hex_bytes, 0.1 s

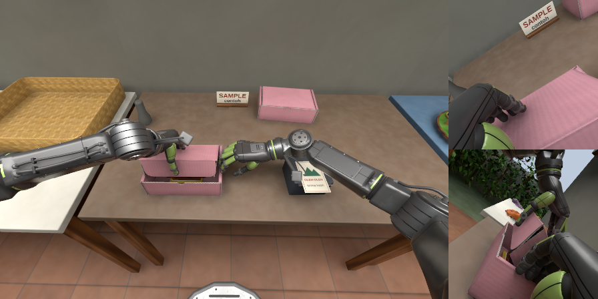R 18 515 364, -54 84 -1, -84 -54 -1, 31, tips 15 24 125, 21 70 125, 4 71 125, -12 70 122, -27 72 109. L -139 472 381, 14 99 3, -1 3 -100, 81, tips 15 1 124, 20 -93 128, 4 -96 125, -13 -94 122, -27 -95 107. Base. Head 0 49. Camera 592, 0 75 66, 100 0 0

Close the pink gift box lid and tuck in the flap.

7FB7FB800800800800B388008008008008008008008008008008008008008008007FB81A8408A87FD81854A8007E680080080D80080080F800800800800800800800800800800800800
